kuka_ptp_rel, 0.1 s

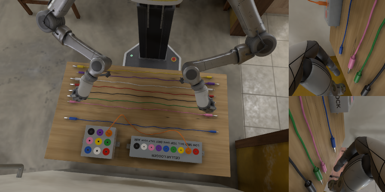R joints 22 49 -62 113 -13 -99 47, 532 -374 57, 0 -76 -65, 100 1 0, 11, tips 15 31 134, 17 70 135, 7 47 80, -11 43 72. L joints 32 49 -75 115 -7 -106 57, 528 339 59, 0 76 -65, -100 0 0, 9, tips 16 -32 134, 16 -69 135, 7 -47 80, -11 -44 71. Torso joints 831. Base. Camera 829 27 1045, -31 -4 -95, -10 99 -1

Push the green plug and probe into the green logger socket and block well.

R: PTP_REL {A1 -0.01, A2 -0.03, A3 -0.01, A4 -0.06, A5 -0.02, A6 0.04, A7 0.01}
R: GRIP(10.5)
L: PTP_REL {A1 -0.01, A2 -0.01, A3 0.00, A4 -0.06, A5 -0.01, A6 0.05, A7 0.00}
